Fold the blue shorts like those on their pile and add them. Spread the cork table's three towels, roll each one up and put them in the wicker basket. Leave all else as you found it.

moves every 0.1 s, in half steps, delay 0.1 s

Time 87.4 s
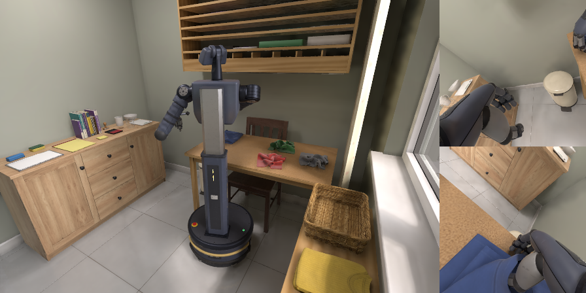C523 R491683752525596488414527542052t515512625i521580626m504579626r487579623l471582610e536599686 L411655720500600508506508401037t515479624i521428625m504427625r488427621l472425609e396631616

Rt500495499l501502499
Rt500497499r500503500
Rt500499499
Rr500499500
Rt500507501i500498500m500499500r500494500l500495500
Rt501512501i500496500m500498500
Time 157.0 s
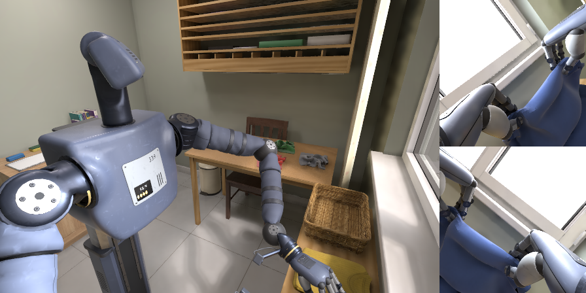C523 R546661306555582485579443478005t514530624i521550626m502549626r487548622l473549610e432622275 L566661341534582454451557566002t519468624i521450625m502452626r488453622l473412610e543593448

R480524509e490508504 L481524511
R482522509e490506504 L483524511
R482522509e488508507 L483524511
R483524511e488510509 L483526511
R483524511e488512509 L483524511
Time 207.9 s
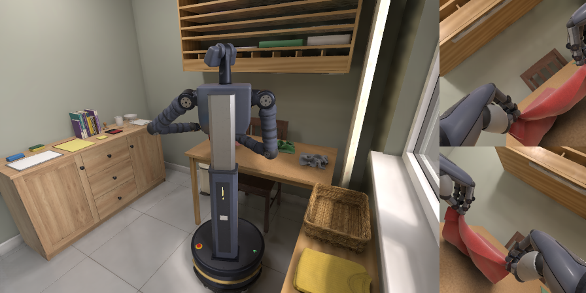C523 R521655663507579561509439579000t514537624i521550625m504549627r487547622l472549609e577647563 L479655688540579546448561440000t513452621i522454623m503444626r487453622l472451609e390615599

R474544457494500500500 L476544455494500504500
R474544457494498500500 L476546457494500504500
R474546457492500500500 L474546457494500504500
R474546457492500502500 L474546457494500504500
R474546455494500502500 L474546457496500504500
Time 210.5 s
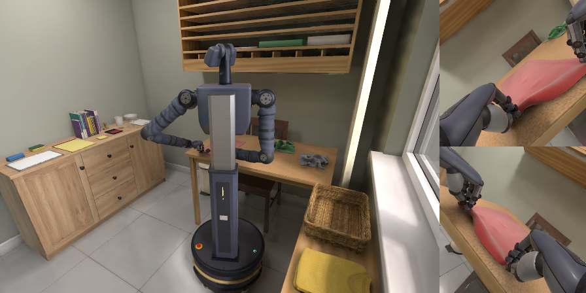C523 R503685632505590544510456589000t514537624i521550625m504549627r487547622l472549609e567646546 L462686661529590533441544433000t513451621i522454624m503444626r487453622l472451609e387615576

R500498496t504527488i498486494m501493495r500504500l499503501 L498498500t505486493i498507497m501508496r500496500l499497501
R500496494t502506497i500506501m500509499r499517502l497514502 L498496500t503506501i500492502m501494499r499483502l497486502
R500494494t501481501i500526501m500525500r499531501l499529502 L498494498t502528505i501470503m501479500r498468501l498472502
R502492496t501470500i501530500m500533500r500529500l500531499 L498492500t501538505i500467502m501475500r500472500l502472500
R502492496t500470501i500525499m500524499r501517498l502521498 L496492500t502534502i499476500m500482499r502484498l502480498
R500494496t500485499i500513498m500512498r501509498l502509498 L496494502t500517499i498486498m500490498r502491498l502491498
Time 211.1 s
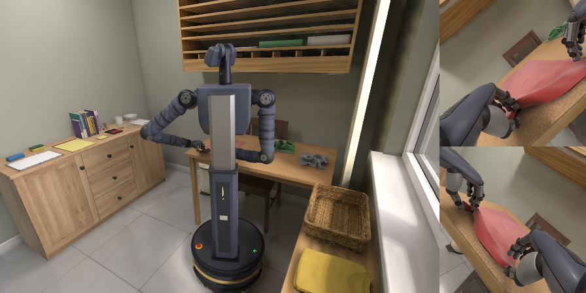C523 R503684631505590544510456589034t515523625i521571627m504572627r486574623l470575612e567646545 L461685660529590533441544433031t515474625i523430627m504426627r486425623l470426612e387614576

R500496496t500493500i500505499r501506499l501505499 L496496500t500510499m500495499r501494499l501493498
R500496496t500495500m500501500l501503499 L498496500t500507499i499494499
R500494496t500497500r500502500 L498496500t500506500i499495500
R500494496t500501500 L498496500t500504500l500499500
R502496496 L498494500t500499500
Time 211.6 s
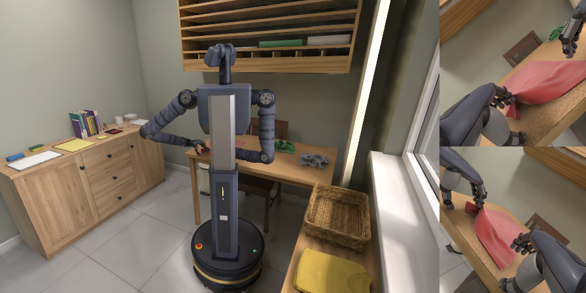C523 R503683630505590544510456589062t515507624i521584625m504584625r488585621l472586609e567646544 L460683660529590533441544433063t515493624i521416625m504414625r488416621l473414609e386613576

R502496496 L498494500t500497500
R500496494t500501500 L496496500i500499500
R500494494 L496494500m500502500
R500480498 L498482500t500499500
R500466500 L500468500
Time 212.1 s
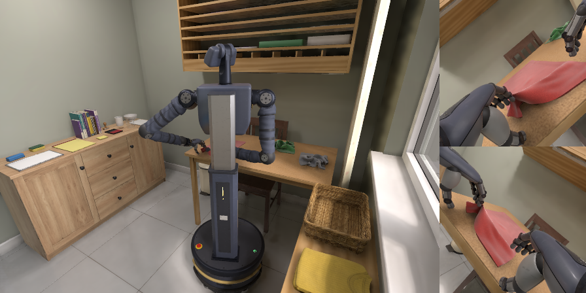C523 R503682629505590544510456589061t515509624i521584625m504584625r487585621l473587609e567645543 L459682661529590533441544433062t515492624i521414625m504414625r488416621l473413609e385611576

R500460500 L500460500i499500500
R504462504498498500500 L504460502498498500500i500501500m501501500
R525466523496494498500e523502515 L521466511496492502500e489482527
R548472544494488498500 L537470520494488504500m501501500e500498542
R557474553492486498500 L545472528492484504500e506510546
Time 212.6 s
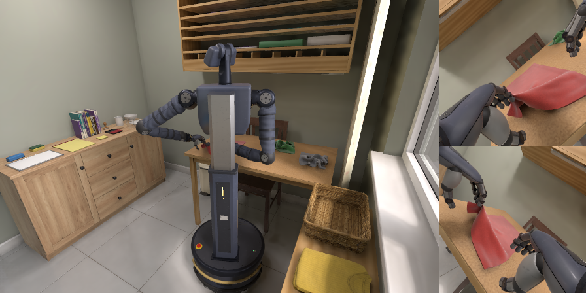C523 R505672630504591542508458590060t515509624i521584625m504584625r487585621l473587609e569645543 L461672661528590533442543430061t515491624i521415625m504416625r488416621l473413609e381605580

R559474555490486501500 L545474526490484504500
R557474553490484501500 L543472524492484504500
R557472551492484498500 L543472524492484502500
R557472551492486498500 L545474524492484502500
R557474553490486499500e563486563 L547474524492484504500
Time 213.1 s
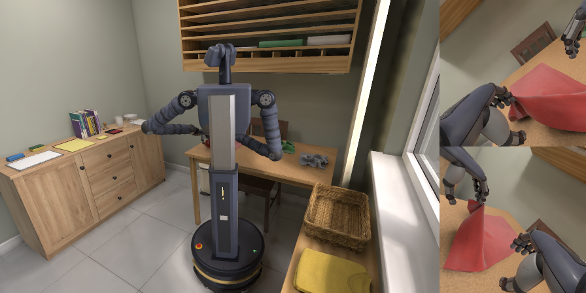C523 R520665645500594535495465594060t515509624i521584625m504584625r487585621l473587609e583646555 L472665668519594529452535419061t515491624i521416625m504416625r488416621l473413609e386611591

R557474553490484499500e565480567 L547472524492484504500
R557474553490484501500e565476561 L545474526492484504500
R557474551492486500500e563470559 L543474526492484504500i499500500
R557474551492486498500e561464557 L543472526492484504500m499500500
R557474553490486499500 L545474524492484504500
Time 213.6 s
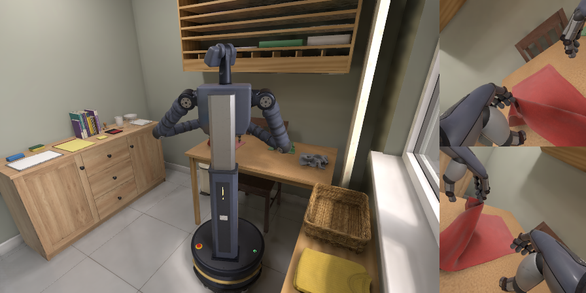C523 R535658659496596526481473595060t515509624i521584625m504584625r487585621l473587609e601640571 L485658675512596524464527411060t515491624i521416625m504416625r488416621l473413609e399624602

R557474553490484501500 L545474524492484504500
R557474551490484501500 L543474526492484504500
R552476547492486500500 L541474524492486504500m501500500
R532484530496492500500 L527484513
R508494510498498500500 L508494504498498502500i500499500
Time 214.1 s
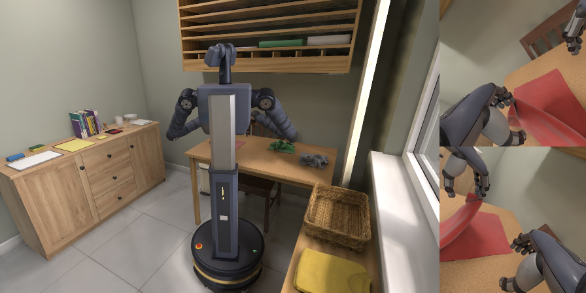C523 R551651673494598517467482593060t515509624i521584625m504584625r487585621l473587609e615628585 L496651681505598518477518404060t515491624i520416625m503416625r488416621l473413609e418632615

hold
Li501499500
hold
hold
R502500500
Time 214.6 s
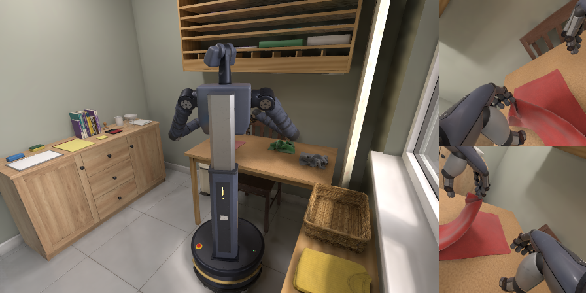C523 R552650674494599516466483593060t515509624i521584625m504584625r487585621l473587609e616627586 L497650682504599517478517404061t515491624i521416625m504416625r488416621l473413609e420632616

hold
hold
R486504493500504500500 L483506489500504500500i499500500
R473508485500508500500 L467512480500510500500
R467508480500508500500 L459516476500512498500e437476473
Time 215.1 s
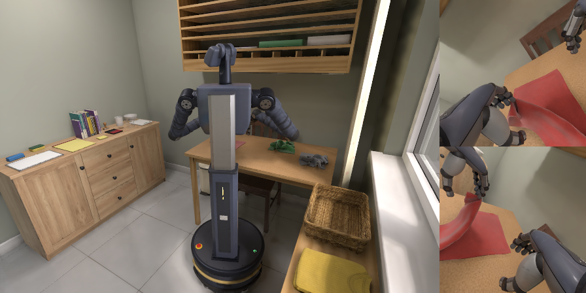C523 R551651673494599516468483593060t515509624i521584625m504584625r487585621l473587609e615628586 L496651681504598517476517404061t515491624i521416625m504416625r488416621l473413609e418632615

R467508480500508500500 L459514476500514498500e439472473
R469508482500510500500 L461514478500514500500e442472471
R469508482500510500500 L461514478500512500500e444470471
R469510480500508500500 L461516476500512500500
R469510482500508498500 L461516476500512500500
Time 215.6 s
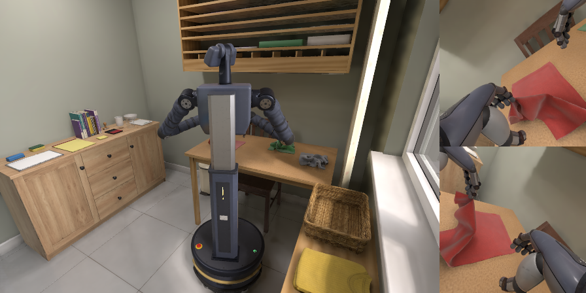C523 R542653668495599516476483596060t515509624i521584625m504584625r487585621l473587609e607634584 L485655675506598516465517408061t515491624i521415625m504416625r488416621l473413609e402624607

R469508482500510498500 L459514478500512500500
R469508480500510500500 L461516478500514500500
R469510482500508500500 L467520480500512500500m500499500
R469510482498508500500 L469524484500510500500
R471508481498510500500 L471528483500510500500
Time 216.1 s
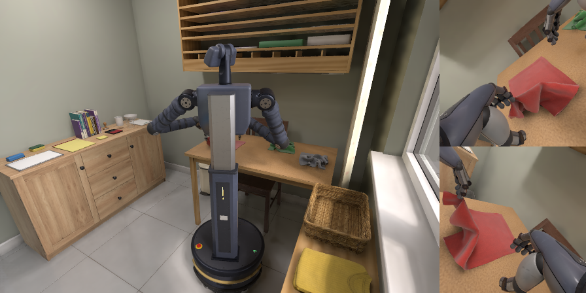C523 R534656663497599517484483597060t515509624i521584625m504584625r487585621l473587609e598640582 L475660668508598516454518413061t515491624i521415625m504416625r488416621l473413609e389614600

R469508482498510500500 L471528483500510500500
R469510482498508500500 L471528483500510500500
R471510481498508500500 L471528485500510500500i500501500
R471508483498510498500 L473528483498510500500
R471510481498510498500 L473528483498510500500
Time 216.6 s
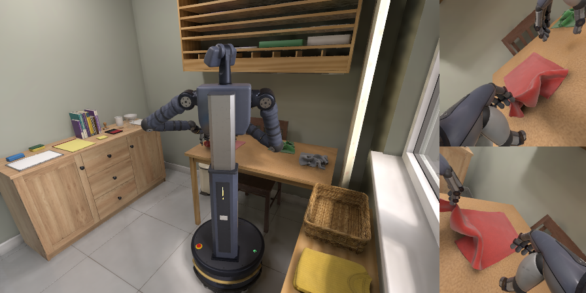C523 R526658658498599515492485599060t515509624i521584625m504584625r487585621l473587609e588644580 L467667664509598515446518418061t515491624i521415625m504416625r488416621l473413609e383606595

R469510482498508500500 L471526483500510500500
R469510482498508500500 L471528483500510500500
R471510483498508500500 L477532485500508500500
R471514483498508500500e472504495 L483538487
R471514483498508500500e472504497 L485540489500504500500
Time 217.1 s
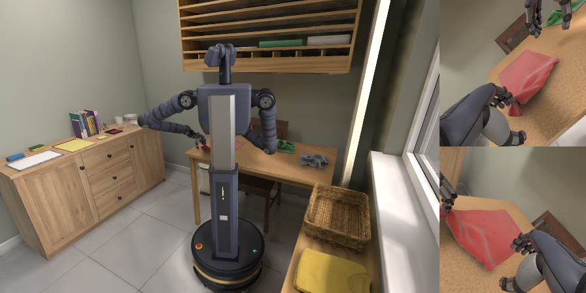C523 R518661653500599513501487599060t515509624i521584625m504584625r487585621l473587609e578646577 L460675660511598514439517423061t515491624i521416625m504415625r488416621l473413609e379600593

R469514484496508500500e470504496 L485540489500506500500
R469516486496508500500 L485540489
R471514485498506500500 L485536489500504500500
R483508489498504500500 L492522492
Lm500501500
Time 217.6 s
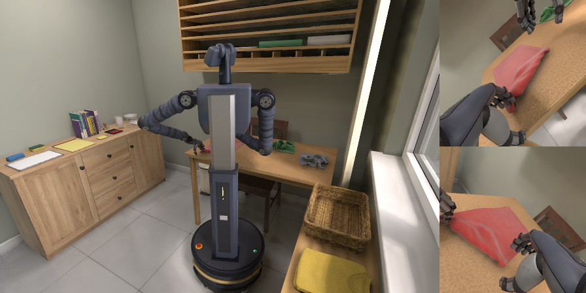C523 R509665649501599511508489599060t515509624i521584625m504584625r487585621l473587609e570647576 L456686657512598513436518425061t515491624i521416625m504415625r488416621l473413609e380602590

Lm500501500
L500500500
hold
L500496502m500501500
L504480508
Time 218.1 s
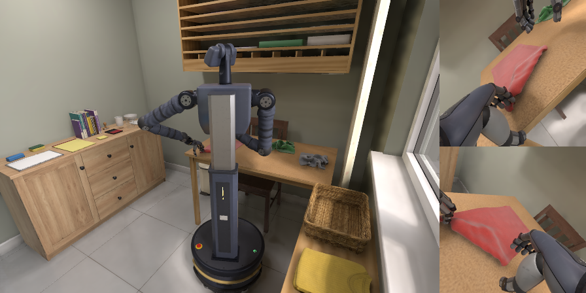C523 R509665648501599510509490599060t515509624i521584625m504584625r487585621l473587609e570647576 L456687656512598513436518426061t515491624i521416625m504415625r488416621l473413609e380602590

L509466514500498500500
L511460515
R500500500 L511458517500498500500
L511458515
L511460515
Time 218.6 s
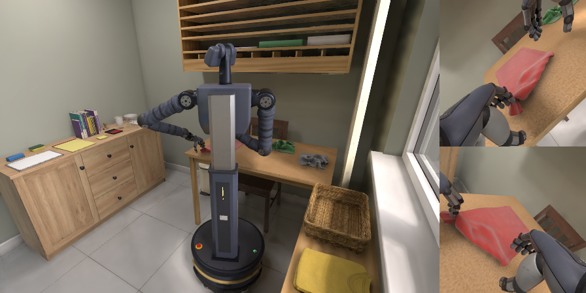C523 R509665648501599510509490599060t515509624i521584625m504584625r487585621l473587609e570647576 L458678660511598513437518425060t515491624i521416625m504416625r488416621l473413609e379599593

L513464517
L515468519502500498500
L515470521
R500500500 L515468521
L515468521
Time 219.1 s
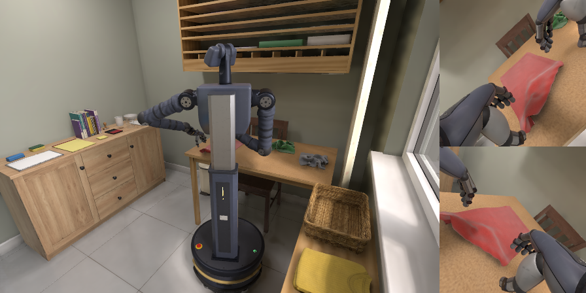C523 R509665648501599510509490599060t515509624i521584625m504584625r487585621l473587609e569647576 L461669665512598514437519425060t515491624i521416625m504416625r488416621l473413609e379596597

L515468519502500498500
L513468519
L513468521
L515470521502500500500
L517468521502500498500
